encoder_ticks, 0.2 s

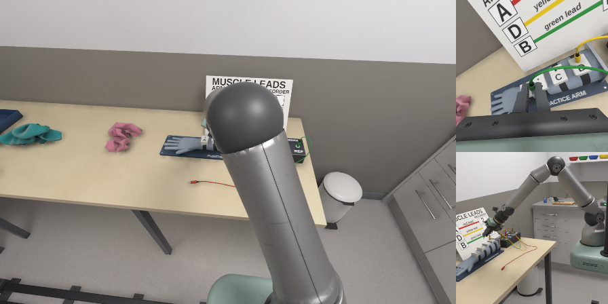R joints -45 33 -22 105 50 -1 1, 645 275 171, 70 17 -70, -18 -90 -40, 11. Torso joints 505. Base. Head 6 47. Camera 11 158 716, 68 7 -73, 10 -99 0
1539,2427,1798,3238,2612,2039,2063,11,505,0,0,2048,2114,2583

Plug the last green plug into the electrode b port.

1379,2511,1589,3191,2629,2117,2091,0,505,0,0,2048,2114,2583
